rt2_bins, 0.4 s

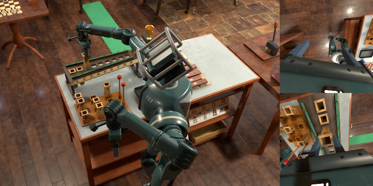R 471 -597 291, 0 0 -100, 37 -93 0, 41. L 292 297 511, 0 0 -100, 0 -100 0, 110. Base. Camera 283 1056 1577, -8 -70 -71, -100 9 2

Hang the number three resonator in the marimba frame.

0 129 127 85 128 128 128 183 128 128 128 128 128 128 0 128 128 128
